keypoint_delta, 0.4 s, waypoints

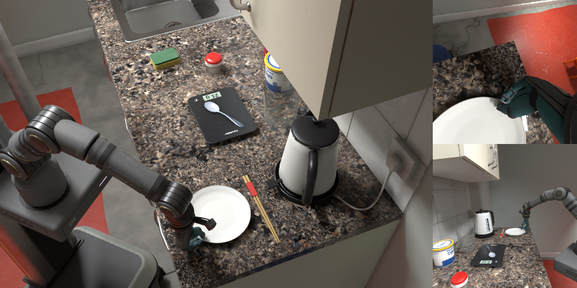R -80 1033 566, 50 74 45, -55 67 -49, 1, tips 13 36 103, 18 48 105, 4 51 104. Camera 1055, -3 76 65, 100 4 0

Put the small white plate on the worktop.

R494496495509487511491511495t500488501i500506500m499508501
